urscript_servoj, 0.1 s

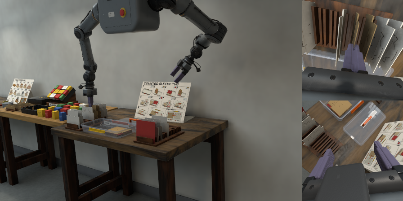R joints 55 15 -77 75 -70 8 -12, 389 70 1141, -39 56 -74, 53 79 32, 94. L joints 1 74 -65 59 -29 12 -6, 134 687 941, -6 -1 -100, 99 14 -6, 0. Torso joints 747. Base. Camera -1108 -1337 1398, 66 73 -19, 73 -68 -6
servoj([0.9632, 0.2623, -1.3352, 1.3028, -1.2286, 0.1383, -0.2139]) # right
rq_move(0) # right
servoj([0.0138, 1.2909, -1.1285, 1.0227, -0.5116, 0.2115, -0.1039]) # left
rq_move(254) # left
set_torso([0.747])
set_base([0.000, 0.000, 0.0000])

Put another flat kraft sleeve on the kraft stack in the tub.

servoj([-0.0350, 1.4153, -1.1054, 1.2077, -0.4944, 0.1749, -0.0243]) # left
